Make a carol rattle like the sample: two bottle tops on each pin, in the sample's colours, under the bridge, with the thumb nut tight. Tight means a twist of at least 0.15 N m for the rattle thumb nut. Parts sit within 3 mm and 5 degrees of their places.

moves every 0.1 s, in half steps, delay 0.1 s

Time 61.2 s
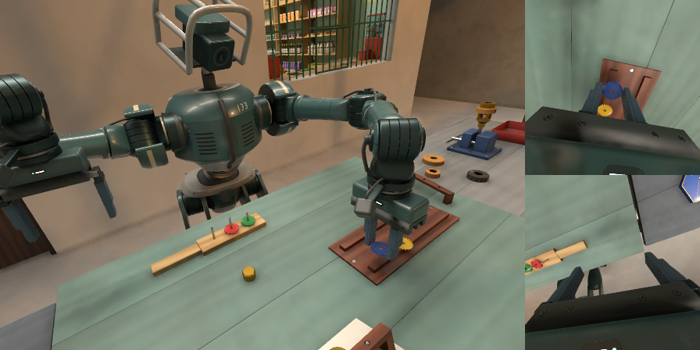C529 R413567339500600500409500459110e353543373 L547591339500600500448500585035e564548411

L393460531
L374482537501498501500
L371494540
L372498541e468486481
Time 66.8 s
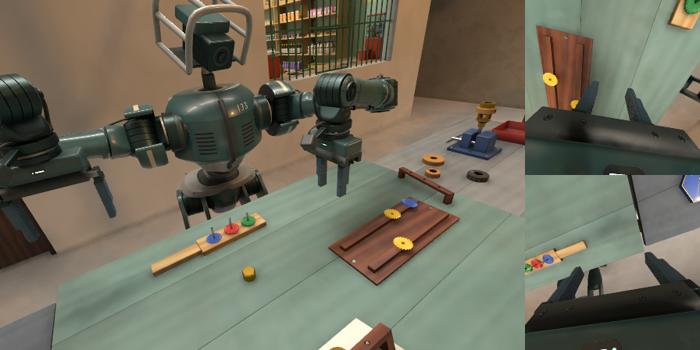C529 R413567339500600500409500459110e353543373 L538581374500600500447500585048e580544430

L629500518
L629502518
L631506516
L621520515501502499500
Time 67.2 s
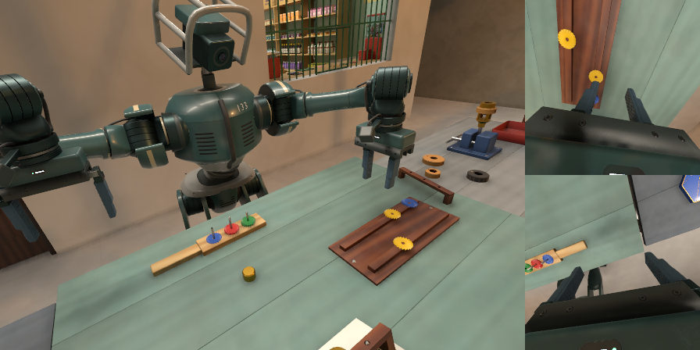C529 R413567339500600500409500459110e353543373 L566581378499600500447500585048e588547445

L601540513e511510538
L571548509
L537542505499500499500
L510530501
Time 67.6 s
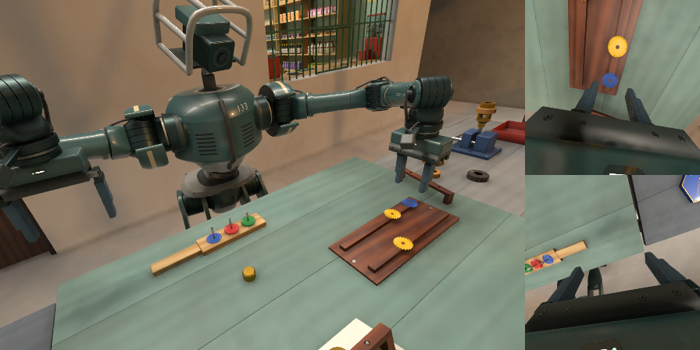C529 R413567339500600500409500459110e353543373 L585589381500600500448500585048e590550454

hold
L500502500
L500500500
hold
L499506499
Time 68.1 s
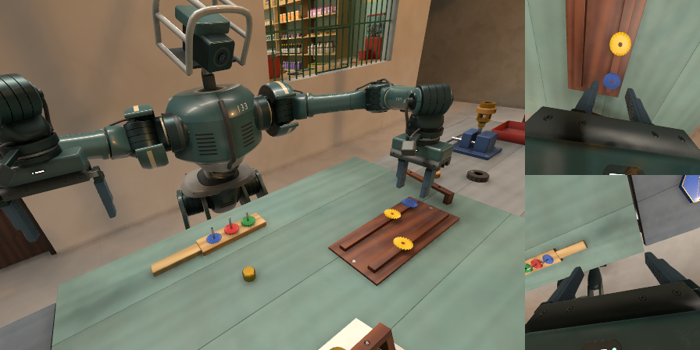C529 R413567339500600500409500459110e353543373 L585592381500600500448500585048e591551455

L499514499
L499524499
L501534499
L501534499
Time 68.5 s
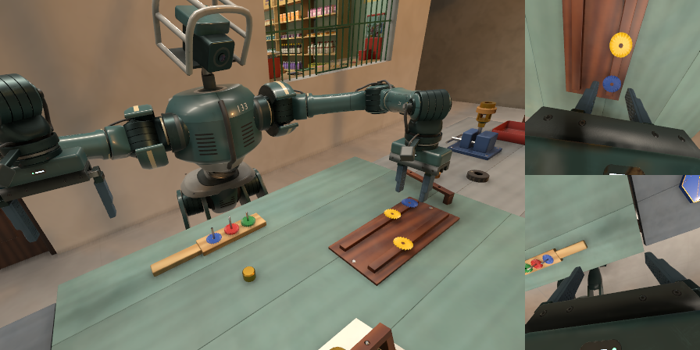C529 R413567339500600500409500459110e353543373 L585595381500600500448500585048e591552455

L501528499
L500516497
hold
hold
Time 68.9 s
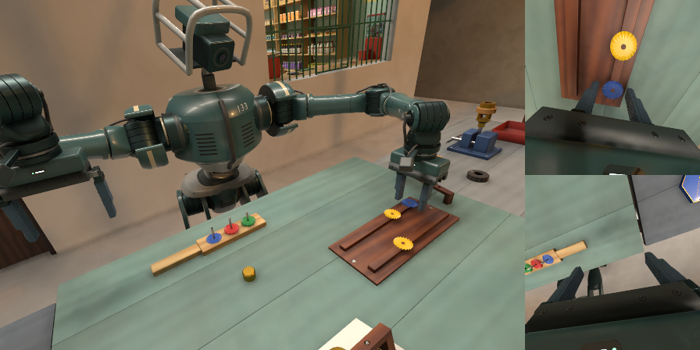C529 R413567339500600500409500459110e353543373 L585601381500600500448500585048e591554455

hold
L500500500500500500482
hold
hold
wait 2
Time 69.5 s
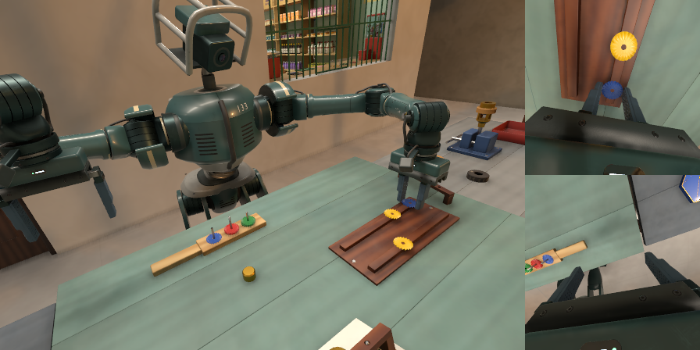C529 R413567339500600500409500459110e353543373 L585601381500600500448500585036e591555455

hold
L500492500500500500493
L500480500500500500504
L494456500
L486432498
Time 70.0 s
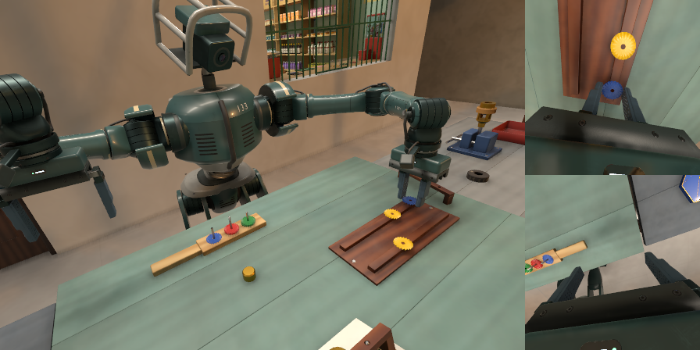C529 R413567339500600500409500459110e353543373 L585598381500600500448500585035e591554455

L457426493
L416442489
L388466487
L377484485
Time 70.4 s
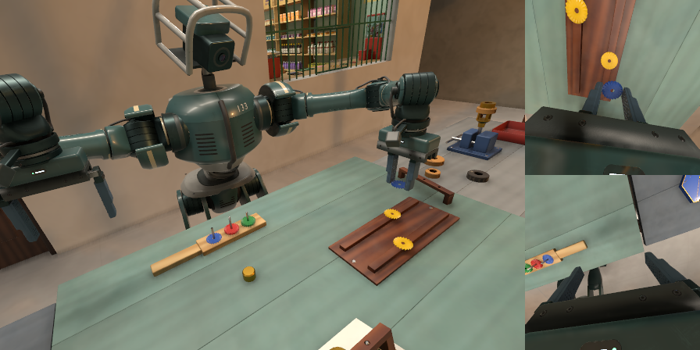C529 R413567339500600500409500459110e353543373 L573584379500600500448500585035e590549451

L375496483e479488444
L374500482e473484438
L374500485
L374500485
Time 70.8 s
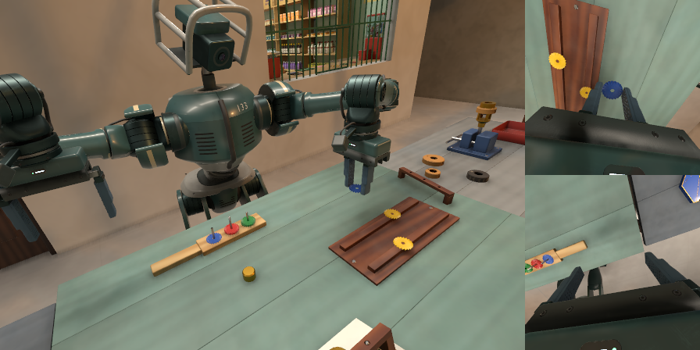C529 R413567339500600500409500459110e353543373 L546583375501600500448500585035e585546439

L375498483499498501500
L375498483
L375500483
L374500482
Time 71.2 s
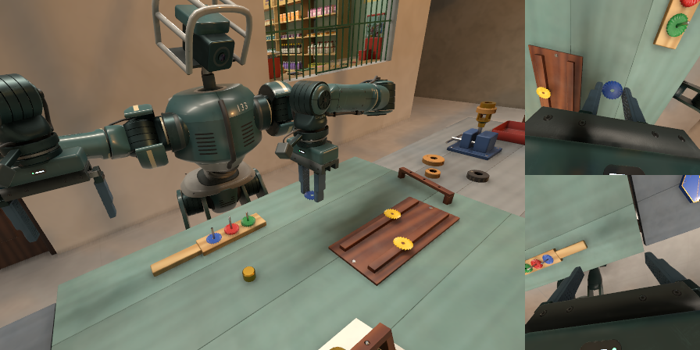C529 R413567339500600500409500459110e353543373 L519583372500600500447500585035e575544423

L374500482e418480430
L375500483
L376500482
L375500481
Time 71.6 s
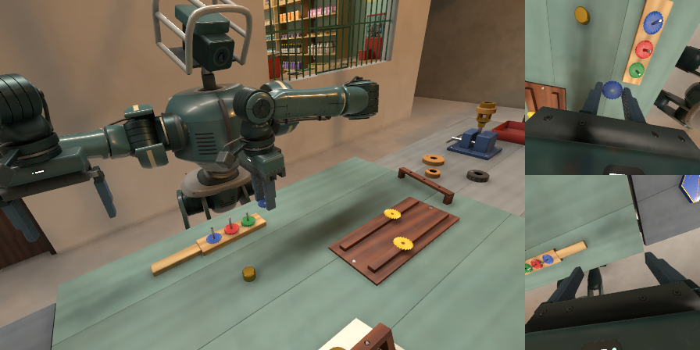C529 R413567339500600500409500459110e353543373 L492583368500600500447500585035e558540408

L381504483
L392510486
L420516488
L452520493
